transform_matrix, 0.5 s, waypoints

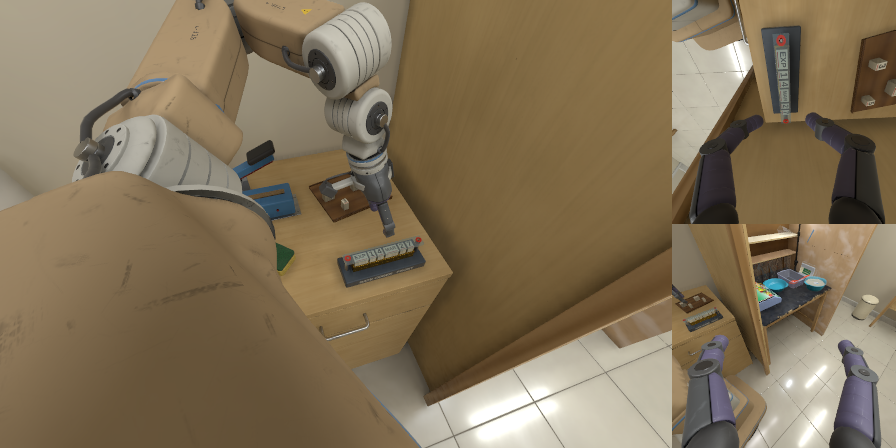R 220 -380 445, 76 48 -44, 53 -85 0, 126, tips 0 -74 146, 0 74 147. L 318 316 193, 25 -7 -96, 27 96 0, 49, tips 0 34 146, 0 -32 146. Base. Head 58 50. Camera 57 65 591, 34 55 -76, 85 -53 0
right matrix: 0.374 0.530 0.761 0.220 0.232 -0.848 0.476 -0.380 0.898 -0.001 -0.440 0.445; gripper: 0.126; thumb: 0.000 -0.074 0.146; index: 0.000 0.074 0.147
left matrix: -0.928 0.274 0.253 0.318 0.265 0.962 -0.071 0.316 -0.263 0.002 -0.965 0.193; gripper: 0.049; thumb: 0.000 0.034 0.146; index: 0.000 -0.032 0.146
base: 0.000 0.000 0.000
head: 1.011 0.870

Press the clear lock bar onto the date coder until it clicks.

right matrix: 0.373 0.529 0.762 0.220 0.232 -0.848 0.476 -0.380 0.898 -0.001 -0.440 0.445
left matrix: -0.928 0.274 0.252 0.319 0.265 0.962 -0.071 0.318 -0.261 0.001 -0.965 0.192; index: 0.000 -0.033 0.146
head: 1.010 0.869
